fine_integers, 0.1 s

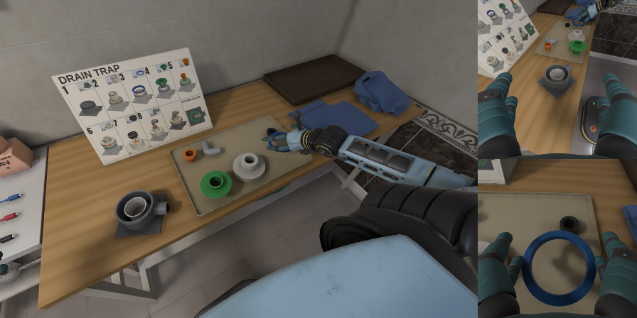R 469 -443 872, 79 -1 -61, 0 -100 1, 112, tips 19 -66 131, 19 66 131, -19 60 130, -19 -56 131. L 430 272 1049, 24 -85 -47, -96 -27 0, 112, tips 19 66 131, 19 -66 131, -19 -66 131, -19 66 131. Base. Head -32 52. Camera 116 -40 1389, 53 -33 -78, -53 -85 0
46883,-44251,87185,28129,-7,13836,11170,1884,-6563,13096,1857,6599,13139,-1857,6006,12970,-1857,-5617,13091,43015,27157,104902,18003,-13719,10813,11170,1858,6612,13103,1857,-6614,13101,-1857,-6613,13101,-1857,6616,13100,0,0,0,-5542,9008

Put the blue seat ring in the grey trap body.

47608,-39292,90796,28841,2001,13618,11170,1876,-6526,13149,1857,6591,13145,-1857,4942,13206,-1857,-4502,13274,43010,27177,104900,18007,-13716,10808,11170,1858,6612,13103,1857,-6616,13100,-1857,-6616,13100,-1857,6616,13100,-7,1,1,-5539,9008
